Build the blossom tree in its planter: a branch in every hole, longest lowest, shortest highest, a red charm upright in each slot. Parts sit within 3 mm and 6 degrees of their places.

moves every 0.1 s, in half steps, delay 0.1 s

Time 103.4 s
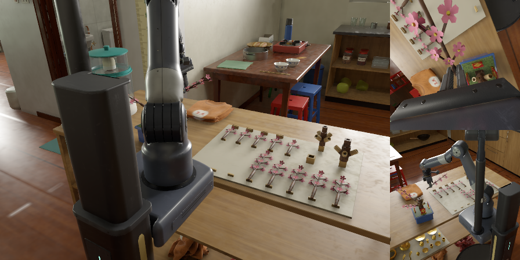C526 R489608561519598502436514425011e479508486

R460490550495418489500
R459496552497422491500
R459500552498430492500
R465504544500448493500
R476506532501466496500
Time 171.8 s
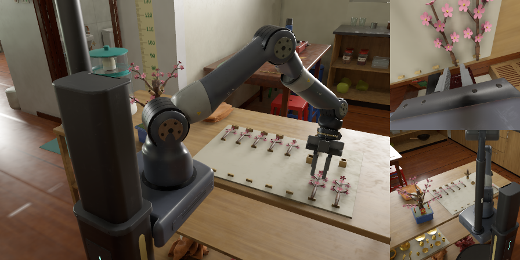C526 R601653462478590462586500450025e555542465

R491542489
R494540491
R496534495
R497526498
R497524498
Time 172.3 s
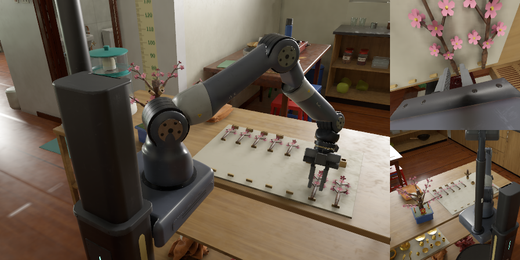C526 R599664460478590462586500450025e558548465

R498518499
hold
hold
R500498500500500500475
hold
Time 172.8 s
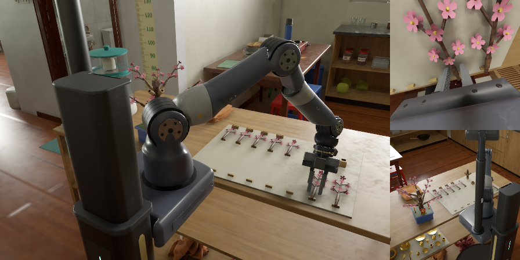C526 R599667460478590462586500450025e559550466

hold
hold
hold
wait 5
R494500501
hold
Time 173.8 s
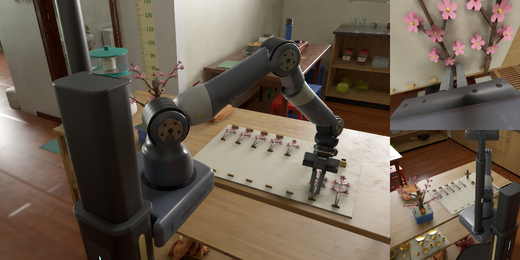C526 R599667460477590462586500450010e559550466

hold
hold
R497482501
R493462503
R485446507501496498500
R473442515503490499500
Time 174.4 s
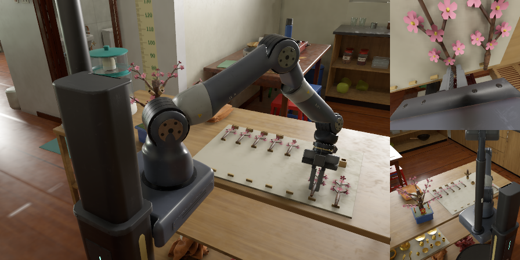C526 R598663461478590462586500450010e558547466

R450440531507474497500
R427440546509456497500
R412442556511448495500
R409446558512446496500
R407448557514444500500
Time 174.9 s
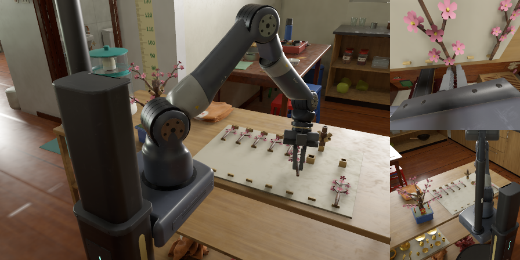C526 R583647471492593463598499478010e541526470

R407446557513444502500
R407446560513444502500
R406448562514444505500
R404448562514442507500
R404448562513442509500
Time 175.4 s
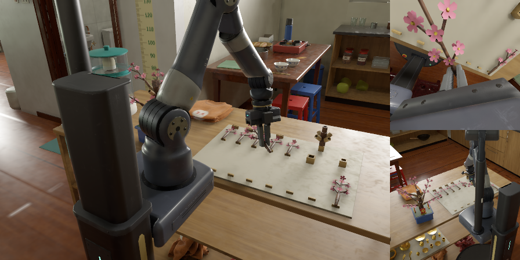C526 R557633488509597476595499532010e514508469

R405448561513442509500
R402448561512442511500
R401448563509442511500
R401448563508442513500
R402450561507442515500
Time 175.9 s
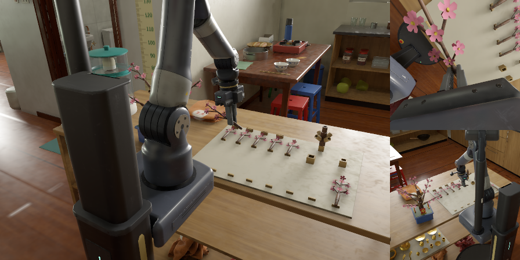C526 R530619505510599492563500578010e493499461

R399448562507440515500
R400450560506442516500
R397448560503442517500
R397450560500442517500
R399452559500442517500
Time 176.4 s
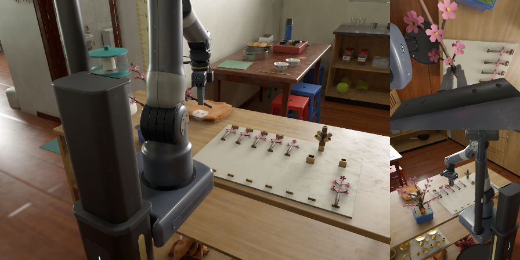C526 R503605521499600500512500599010e484497455

R397452560499440516500
R396452559497442515500
R396456559494442515500
R397460558493442514500
R405468553493446514500
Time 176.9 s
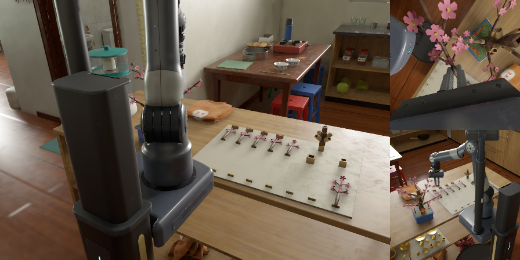C526 R474592537488599493457501590010e480498464

R414476547494452513500
R433490537494464508500
R458500522497478505500
R482502509
hold
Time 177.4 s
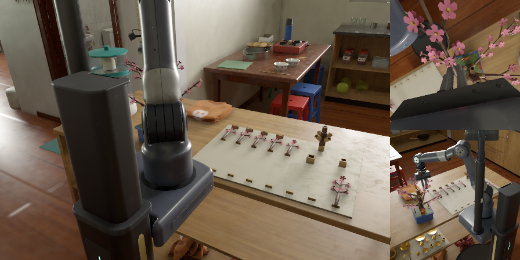C526 R454588549484597481426501567010e474504479

R501500498500500500500
hold
hold
R501498498
R504498498
hold
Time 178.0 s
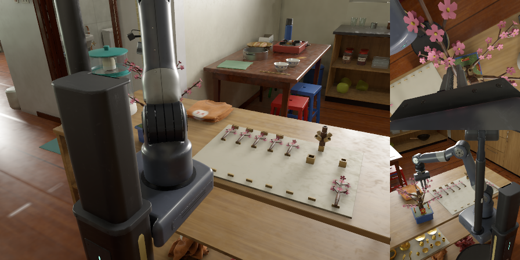C526 R453588549484597481425501567010e474505480

hold
hold
R492510504
R480524511499500502500
R471534514
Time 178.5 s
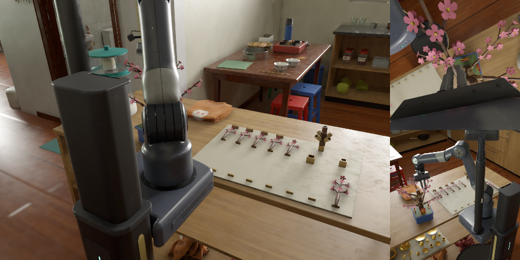C526 R452590550484597481425501567010e473505481

R467538516499500502500
R470536516499500502500
R478530514
R493520510
R506512509
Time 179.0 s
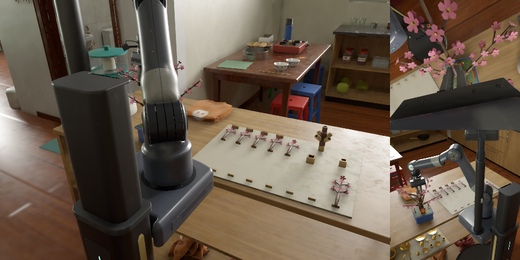C526 R444599554483596480425501566010e470510489

R512512508
R513512509
R512510511
R510510510
R505508503
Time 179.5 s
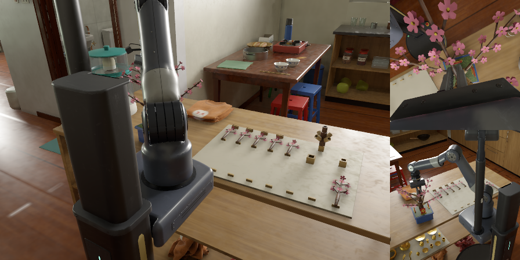C526 R447603558483596480425501567010e470512492

R503502499
R502498497
hold
hold
R504502501
R507506505
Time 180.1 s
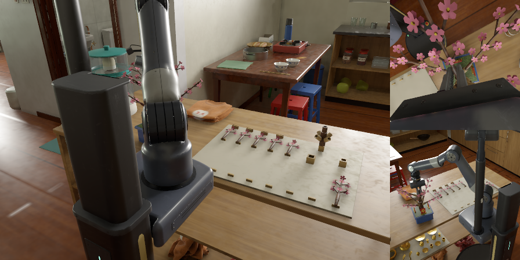C526 R448604558483596480425501566010e470513493

R507508505
R505506503
R504502501
hold
hold
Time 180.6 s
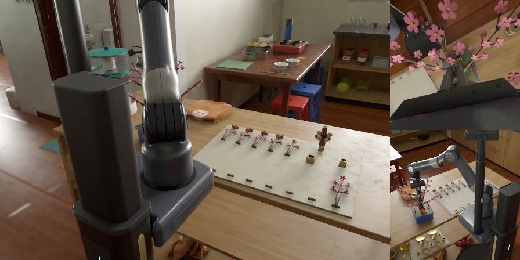C526 R449606559483596480425501567010e471514494

hold
R503500499
R504502501
hold
hold
R501498498
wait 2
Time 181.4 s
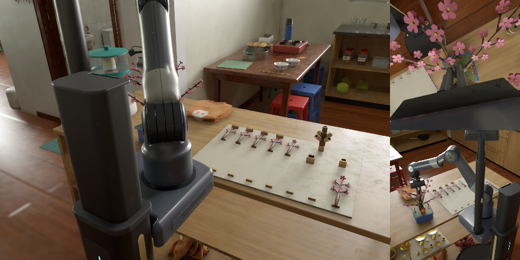C526 R449605559483596480425501567010e471514495

hold
R501500498500500500515
hold
hold
hold
hold
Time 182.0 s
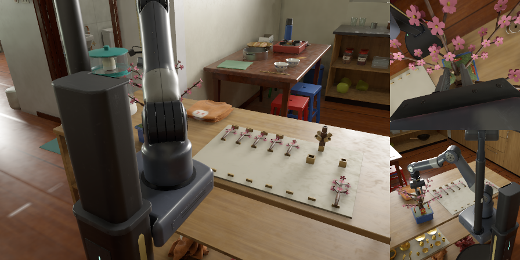C526 R449606559483596479425501567025e471514495

hold
hold
R506480502
R510462507
R515452506500502500500
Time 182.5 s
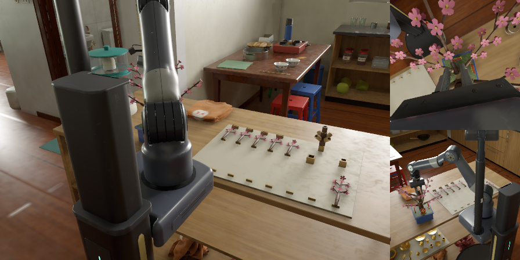C526 R450603560483596480425501567025e471514494

R522450500500504500500
R546460479501510498500
R575474455502518497500
R595480439505524496500
R603484435506528495500
